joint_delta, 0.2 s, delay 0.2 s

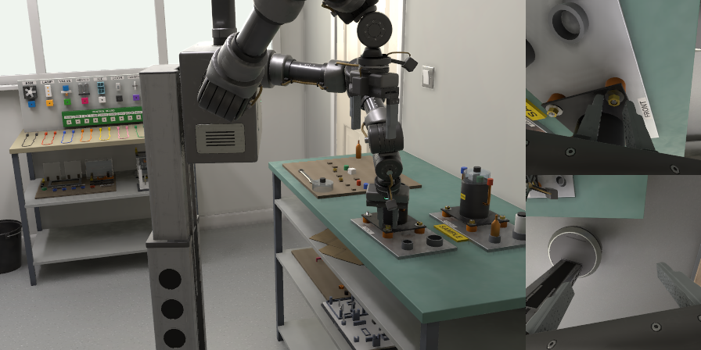R joints -28 139 49 131 -65 36 142, 390 -302 392, 0 0 -100, 50 -87 0, 110. L joints 88 -17 -124 74 -77 3 77, 485 20 51, 9 33 -94, -96 27 1, 27. Torso joints 834. Base. Camera 200 -1598 666, -4 96 -28, 100 3 -3

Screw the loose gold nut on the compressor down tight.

R501499500500500501500500 L490488500428481568609485 B500500500
